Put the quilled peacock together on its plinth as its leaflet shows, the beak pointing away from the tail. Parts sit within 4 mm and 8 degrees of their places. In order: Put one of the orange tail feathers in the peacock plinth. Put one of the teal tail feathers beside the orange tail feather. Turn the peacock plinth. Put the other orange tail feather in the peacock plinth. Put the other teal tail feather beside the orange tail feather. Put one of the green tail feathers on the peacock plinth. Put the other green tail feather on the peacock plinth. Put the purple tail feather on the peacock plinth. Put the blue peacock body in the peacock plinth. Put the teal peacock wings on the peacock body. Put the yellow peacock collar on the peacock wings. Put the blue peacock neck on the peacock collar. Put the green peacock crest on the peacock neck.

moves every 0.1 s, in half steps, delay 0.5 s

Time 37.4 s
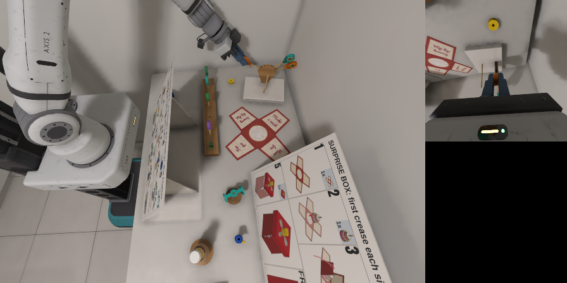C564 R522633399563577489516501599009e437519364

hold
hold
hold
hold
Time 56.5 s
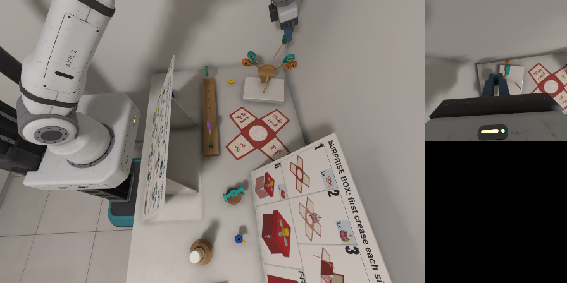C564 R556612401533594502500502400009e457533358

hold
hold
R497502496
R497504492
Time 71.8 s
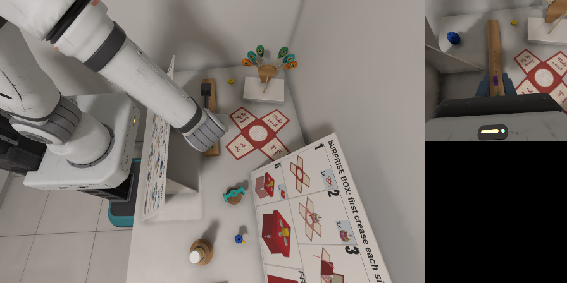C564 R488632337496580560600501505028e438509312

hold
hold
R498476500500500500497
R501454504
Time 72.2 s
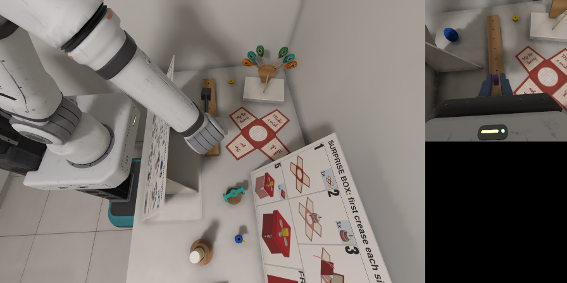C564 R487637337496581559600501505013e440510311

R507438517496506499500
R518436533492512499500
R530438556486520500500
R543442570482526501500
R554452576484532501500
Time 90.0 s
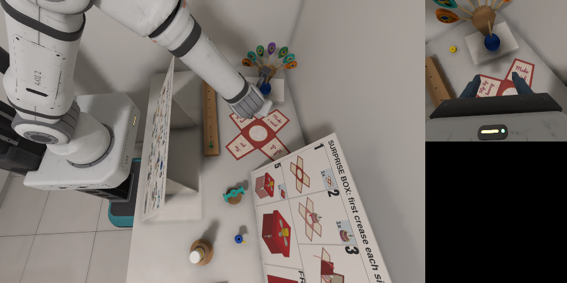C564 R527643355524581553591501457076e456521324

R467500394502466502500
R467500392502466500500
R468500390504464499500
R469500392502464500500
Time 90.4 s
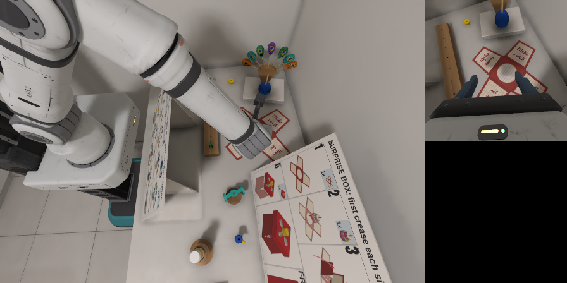C564 R520642333510580560598501482084e456522310

R473502395502464500500
R474500401502466500500
R480502412502470502500
R483502430502476502500
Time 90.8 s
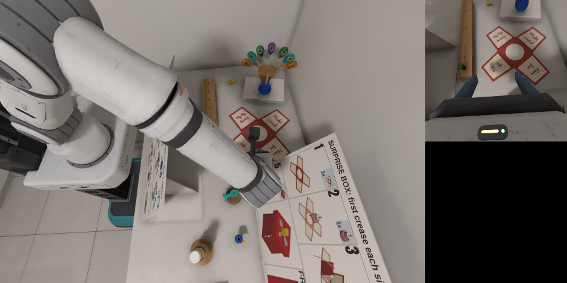C564 R513642310495578562600501507084e457526297

R491502459
R497500484500496500500
hold
hold
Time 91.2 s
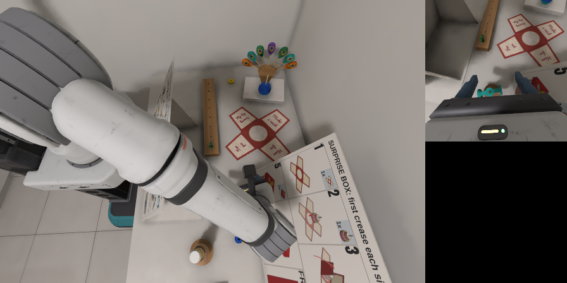C564 R508642291481577561596501528084e458532286

hold
hold
R497514509500498500500
R494530513
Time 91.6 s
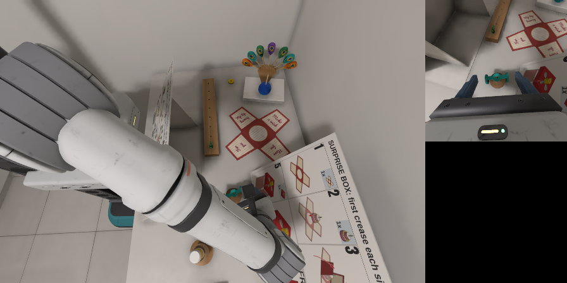C564 R506642281474576560592501539084e459536281

R494542513500498500500
R495542509
R497536505
R500526502500500498474
R500514500
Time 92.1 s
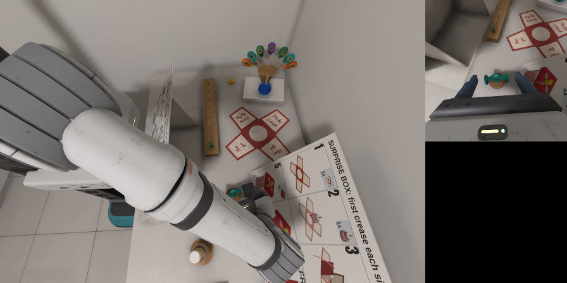C564 R505644283474576560592501540084e459537281

R500508500
hold
hold
hold
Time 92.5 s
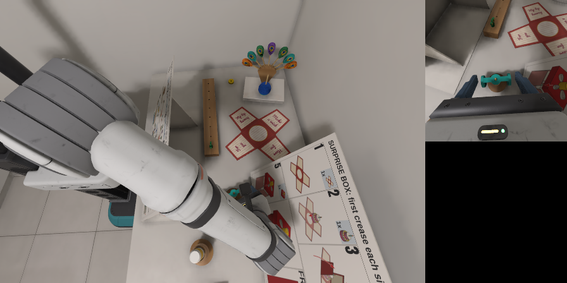C564 R505652284473576560592501540084e462540281

hold
hold
R500500500500500500497
hold
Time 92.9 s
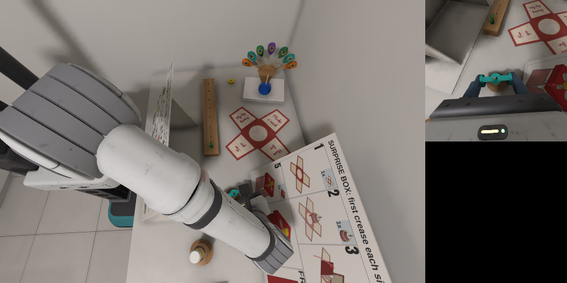C564 R505653284474576560592500540061e463542280

hold
R498478500
R499456504
R503448528500504500500
R506456558500510502500
R513466585500514502500
R519472598500518500500
R526478603500518500500
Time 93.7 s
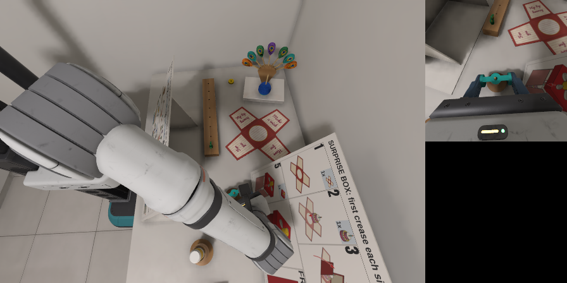C564 R505652284474576560592500540060e462541281

R532482602500518500500
R538486601500516500500
R542488598500516500500
R546490597502518500500
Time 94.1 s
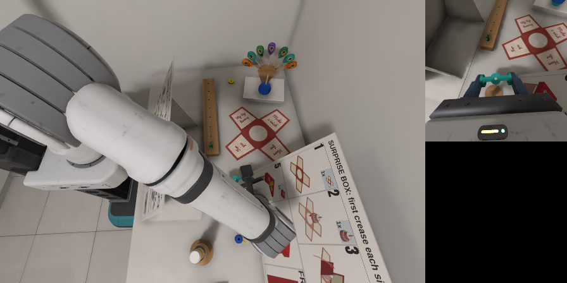C564 R506644292476576560593501536060e459533287

R546490597502518498500
R546490597500516498500
R546490597500516500500
R546490597502518500500
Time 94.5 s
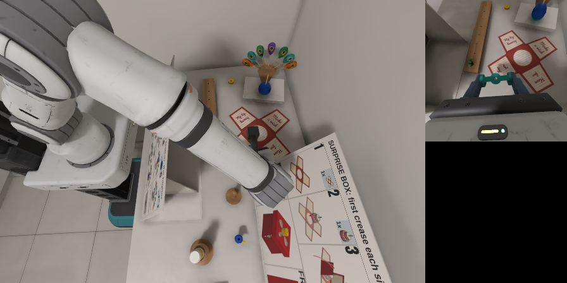C564 R512640313484576562597501524060e459528299

R546490597502518500500
R544488598500518500500
R542490598500518500500
R540488599500518498500
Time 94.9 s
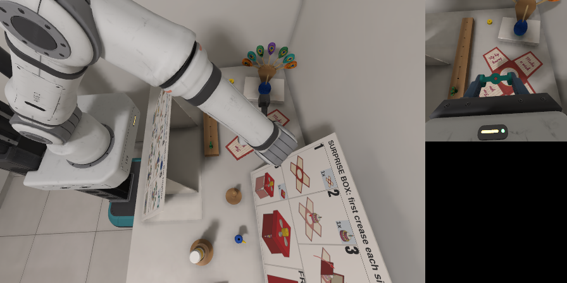C564 R522637336492577564599501511060e460527309

R535490595500518498500
R530494586502514498500
R521504573502510500500
R514510554500506500500
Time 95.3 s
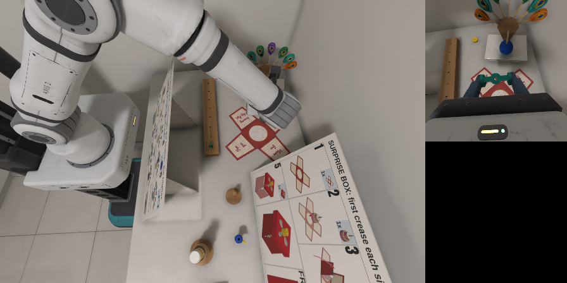C564 R531636356500577564600501499060e462527320

R509512539
R504508520
hold
hold
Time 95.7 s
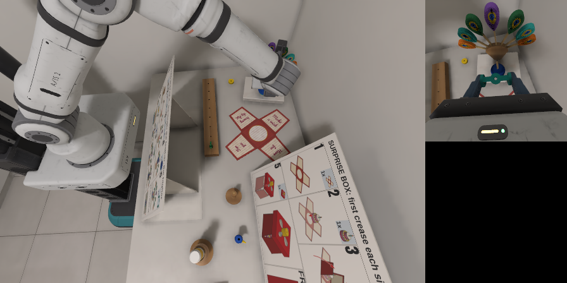C564 R538634376508577563599501487060e463528330

hold
hold
hold
R500500500
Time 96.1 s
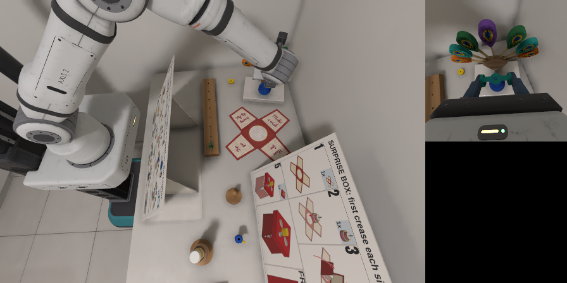C564 R541636385509577563599501484060e464531335

R500502498502502498500
R500506498
R500510498
R500512500
R500512500
R500510500
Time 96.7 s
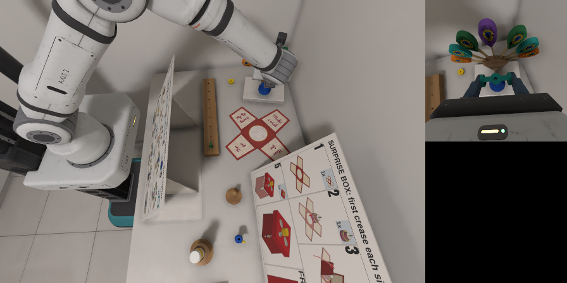C564 R540636385510577563599501484060e464531335

R500512500
R500512500
R500512500
R500512500
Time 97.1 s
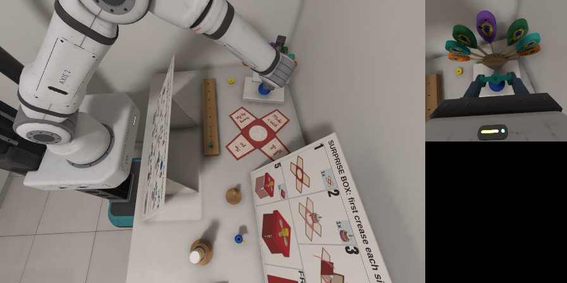C564 R541638384511577563599500483060e465532334

R500512500
R500512500
R500510500
R500510500
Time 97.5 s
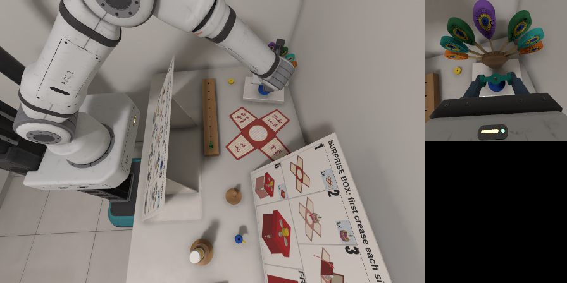C564 R541641384511576564599500483060e466533335

R500510500
R500512500
R500512500
R500512500
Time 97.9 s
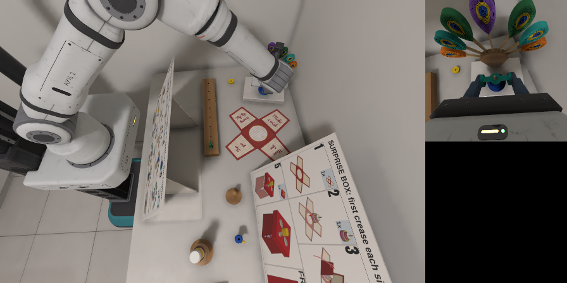C564 R541644384511577563599500483060e467534335

R500512500
R500512500
R500512500
R500512500
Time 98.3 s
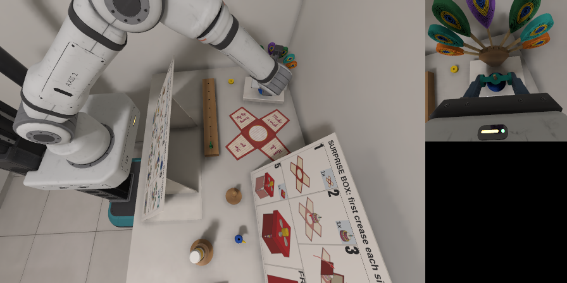C564 R541646384511576563599500483060e468536335

hold
hold
R500502500500500500516
hold
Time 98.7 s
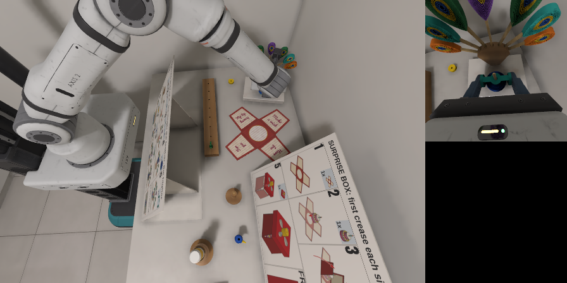C564 R541648384511577563599500483060e469537335

hold
hold
R498498500
R496486491
R496472476
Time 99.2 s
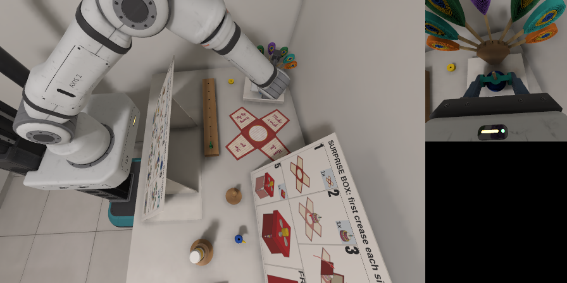C564 R541650384511576564599500483060e470538335

R494458465
R489456461
R470458469498506500500
R440466484500512502466
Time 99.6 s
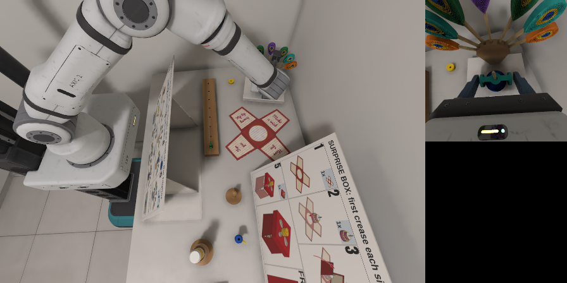C564 R541650384511576564599500483076e470538335

R423480514500516500500
R421498545500516500500
R427512570498514502500
R433520581500514502500
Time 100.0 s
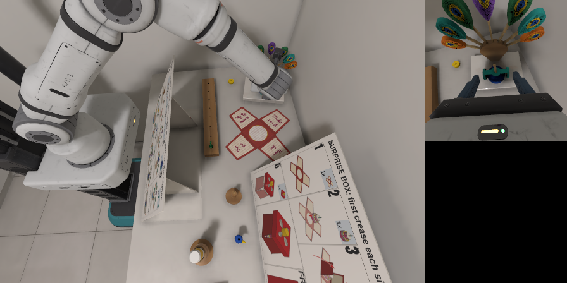C564 R539643378511576564599500483076e466533332

R441522578500512500500
R448520570500510500500
R456518559500506500500
R463518543500504502500
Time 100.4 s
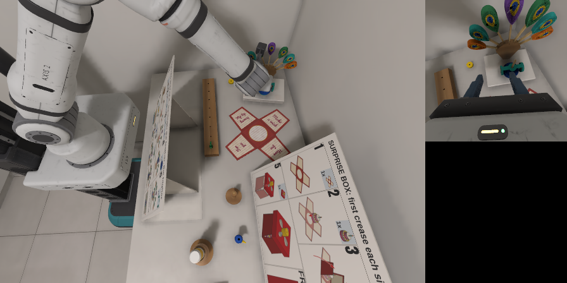C564 R526638380517576562596500473055e456522333

R478514524500504502500
R492506510500502500500
hold
hold
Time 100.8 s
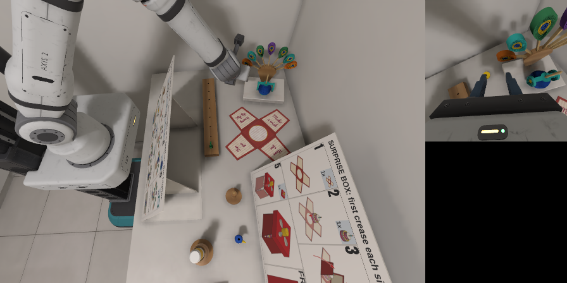C564 R513642396523577560594500465042e450520343

R503518508500498500500
R504538513
R505552515500498500500
R504552509500498500500
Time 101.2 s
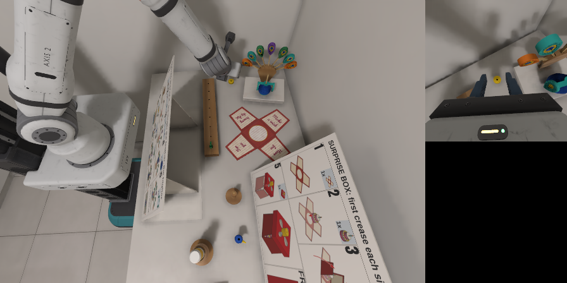C564 R508645402524577559593500462042e449520347

R501544504
R500532502500500500477
R500516500
R500506500
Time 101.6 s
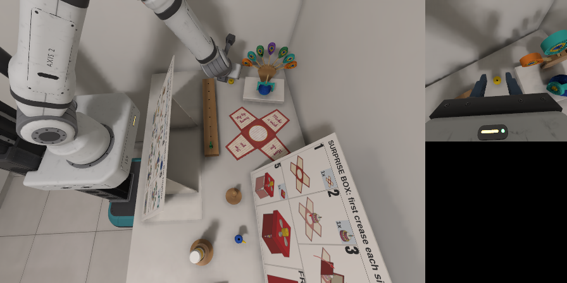C564 R508649403523577559593500463042e452523349

R500502500
hold
hold
hold
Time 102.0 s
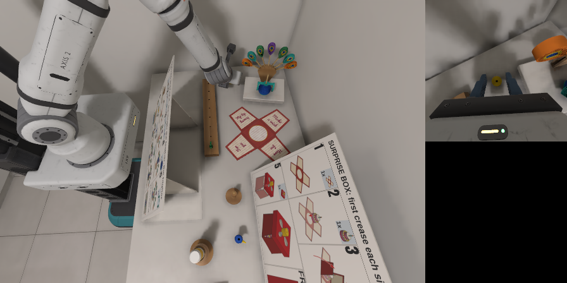C564 R509658404523577559593500464042e457529352

R500500500500500500496
hold
hold
R503478495
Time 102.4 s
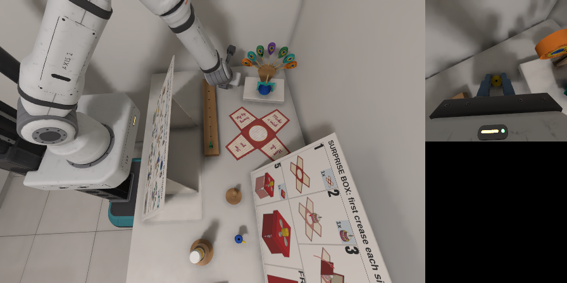C564 R509659405523577559593500464023e458530352

R510454488500502500500
R529436466500510500500
R550432448500518500500
R564428440498522500500
R567424443498522500500
R569422451498522500500
R572424459500522500500
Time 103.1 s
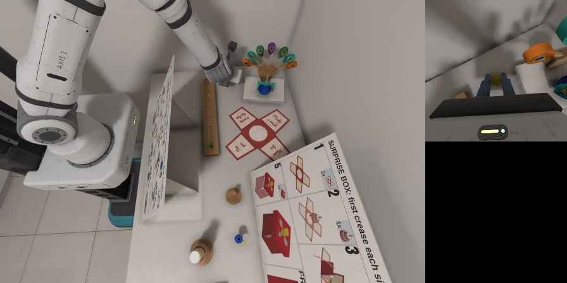C564 R510653403524577559593500463023e456527350

R572438471500522500500
R568458480502520498500
R554486486502512498500
R538506487
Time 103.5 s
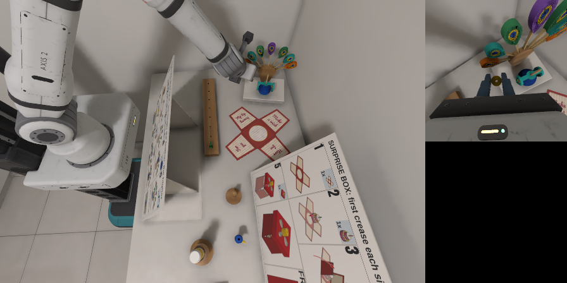C564 R523638391532578554586500449023e450520342

R521510492500502500500
hold
R500500500
hold
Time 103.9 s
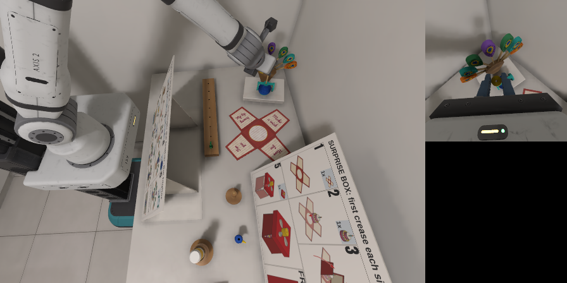C564 R536628386539578550579500438023e449517338

hold
R498502500
R498506500
R500510500
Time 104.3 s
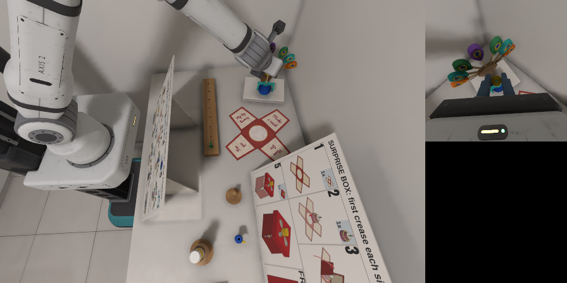C564 R541628384540577549577500436023e452519338

R500510500
R500510498
R500512498
R500512500
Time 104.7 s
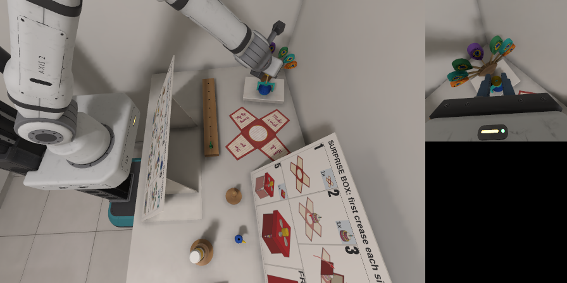C564 R541629384540577549577500436023e452519338

R500512500
R498510500
R500512500
R500512500
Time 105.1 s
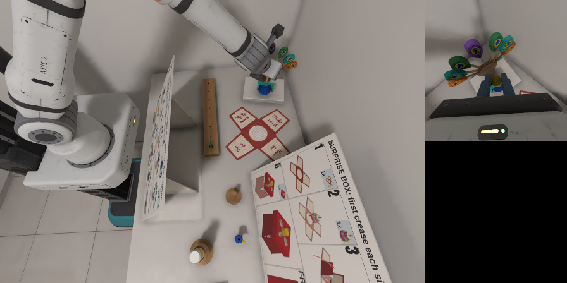C564 R541631384540577549577500436023e453520338

R500512500
R498512500
R498512500
R500510500
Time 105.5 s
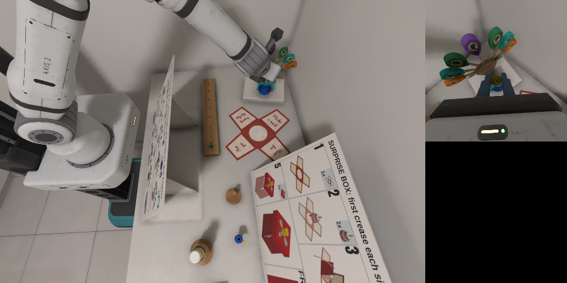C564 R541634384541577549577500436023e454522338

R500510500
R500512500
R500512500
R500512500
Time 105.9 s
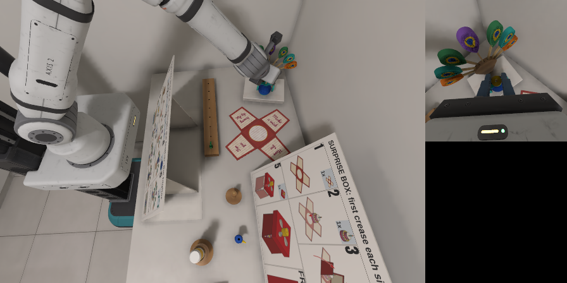C564 R541636384541577549577500436023e455523339

R498512500
R498512500
R500508500
R500504500
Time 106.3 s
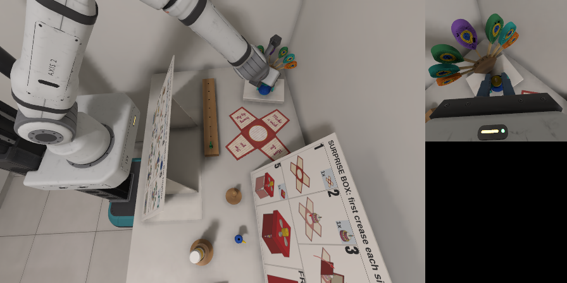C564 R541638384540577549577500436023e457524339

hold
hold
R500502500500500500512
hold
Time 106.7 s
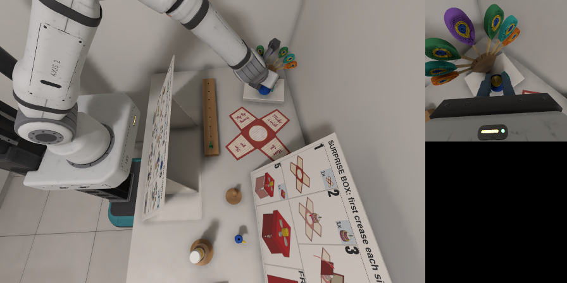C564 R541641384541577549577500436023e458525339

hold
hold
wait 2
R495492495
R487476486
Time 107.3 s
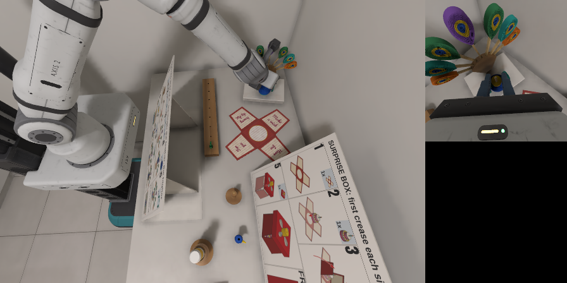C564 R541641384541577549577500436023e458526339

R480460477
R477454472
R474462458500496500500
R470478436498486500500
R466494413498478500500
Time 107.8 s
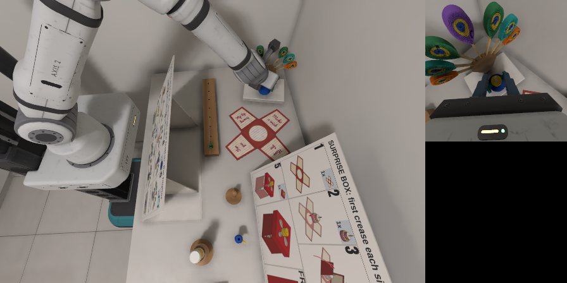C564 R541642384540577549577500436035e458525339

R466504400498474500500
R466506398496472501505
R468506398496472503500
R469508396496472503500
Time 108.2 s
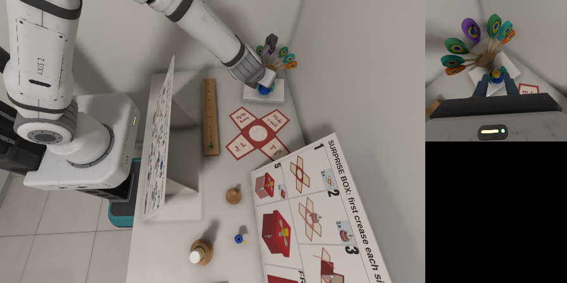C564 R537633378540577550578500437035e451519335

R473510393498472500500
R473508395498472500500
R475508395496472501500
R477508394496472501500
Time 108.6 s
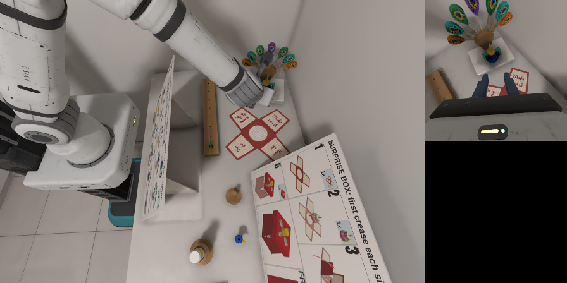C564 R530633359531578555587499451035e450516324

R479508392498472500500
R481508392498472500500
R481508394496472501500
R481510394496472501500
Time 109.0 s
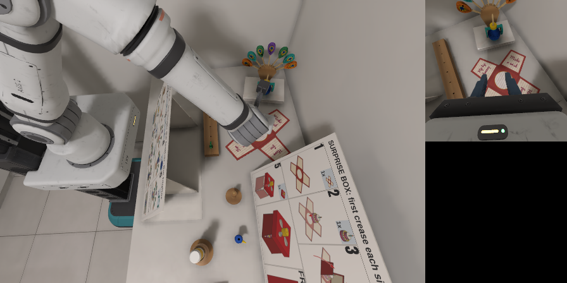C564 R524634337519579559595499470040e451518311

R479510392496470501500
R479512392496470501500
R481512394496470501500
R481512394496470501500
